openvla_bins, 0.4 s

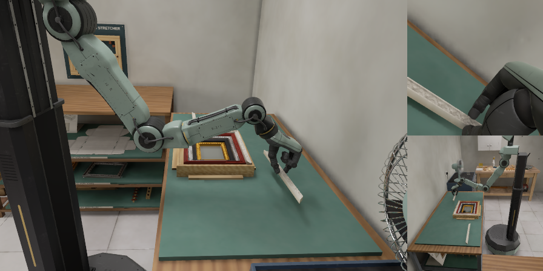R 279 119 1013, 1 92 40, 99 -5 9, 4, tips 20 39 148, 22 70 150, 8 54 75, -13 52 68. Base. Camera 614, 4 -92 -40

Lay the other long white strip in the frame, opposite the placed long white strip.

58 107 170 128 130 129 0 128 128 128 128 128 128 128 128 128 128 128 128 128 128 128
